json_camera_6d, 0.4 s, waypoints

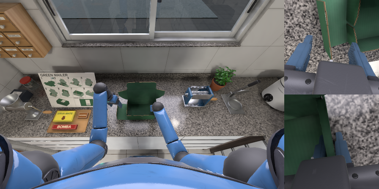R 115 117 924, 7 15 99, 100 -7 -6, 17. L -194 80 819, 20 50 84, 95 11 -29, 70. Base. Head -1 56. Camera 850, 0 -57 -82
{"right": {"position": [0.115, 0.117, 0.924], "rotation": [-0.060, -0.986, 0.155, 0.996, -0.070, -0.060], "gripper": 0.017}, "left": {"position": [-0.194, 0.080, 0.819], "rotation": [0.238, -0.858, 0.456, 0.951, 0.109, -0.291], "gripper": 0.070}, "base": [0.000, 0.000, 0.000], "head": [-0.014, 0.969]}

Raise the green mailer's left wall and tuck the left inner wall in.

{"right": {"position": [0.116, 0.122, 0.936], "rotation": [-0.068, -0.989, 0.130, 0.994, -0.078, -0.073], "gripper": 0.015}, "left": {"position": [-0.203, 0.078, 0.831], "rotation": [-0.020, -0.821, 0.570, 0.960, -0.175, -0.218], "gripper": 0.070}, "base": [0.000, 0.000, 0.000], "head": [-0.014, 0.969]}
